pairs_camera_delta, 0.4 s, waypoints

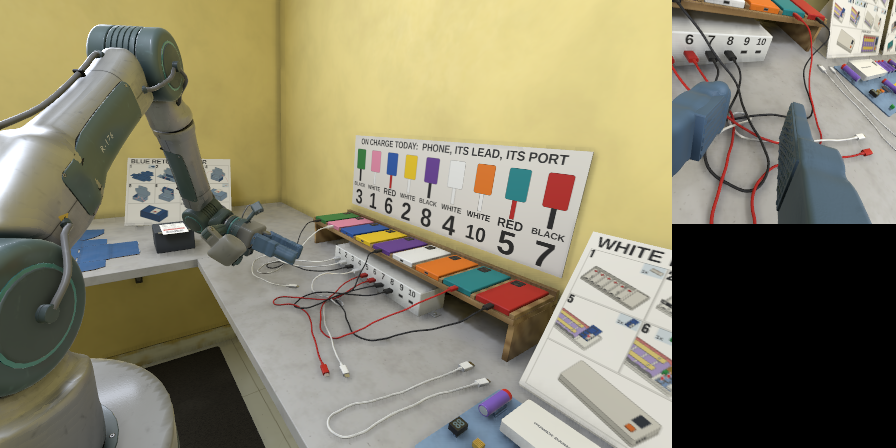R -105 77 783, 90 41 -14, -22 15 -97, 40. Base. Camera 426, 4 -96 -28

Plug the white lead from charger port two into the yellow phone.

position x=-41 y=+19 z=+72 rotation rx=+0.3 ry=-6.6 rz=-2.0 | base forward=+0 left=+0 turn_left=+0.0
